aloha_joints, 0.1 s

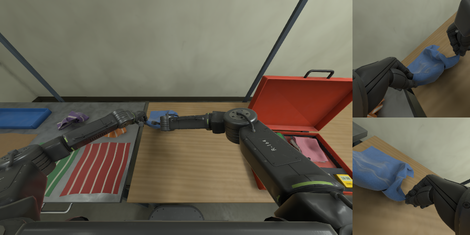R joints 73 5 -108 74 37 -72 110, 570 31 40, 5 6 -100, 94 -34 3, 0, tips 12 35 106, 17 45 106, 3 41 105, -10 38 102, -23 40 92. L joints 50 50 -69 96 39 -41 47, 580 186 80, 9 -17 -98, -97 21 -13, 0, tips 11 -33 106, 17 -42 106, 4 -41 107, -10 -38 102, -24 -40 92. Torso joints 769. Base. Head 0 49. Camera 133 2 637, 66 0 -75, 0 -100 0
[0.869, 0.865, -1.211, 1.679, 0.689, -0.724, 0.812, 0.00, 0.011, -0.033, 0.106, 0.017, -0.042, 0.106, 0.004, -0.041, 0.107, -0.010, -0.038, 0.102, -0.024, -0.040, 0.092, 1.275, 0.082, -1.879, 1.288, 0.641, -1.255, 1.928, 0.00, 0.012, 0.035, 0.106, 0.017, 0.045, 0.106, 0.003, 0.041, 0.105, -0.010, 0.038, 0.102, -0.023, 0.040, 0.092, 0.769, 0.000, 0.000, 0.000, 0.002, 0.851]

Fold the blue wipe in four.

[0.877, 0.863, -1.189, 1.759, 0.633, -0.833, 0.893, 0.00, 0.014, -0.050, 0.100, 0.017, -0.034, 0.102, 0.004, -0.035, 0.104, -0.010, -0.038, 0.102, -0.024, -0.040, 0.092, 1.321, 0.150, -1.892, 1.414, 0.598, -1.275, 1.922, 0.01, 0.013, 0.049, 0.101, 0.017, 0.035, 0.103, 0.004, 0.038, 0.104, -0.010, 0.038, 0.102, -0.024, 0.040, 0.092, 0.769, 0.000, 0.000, 0.000, 0.004, 0.850]
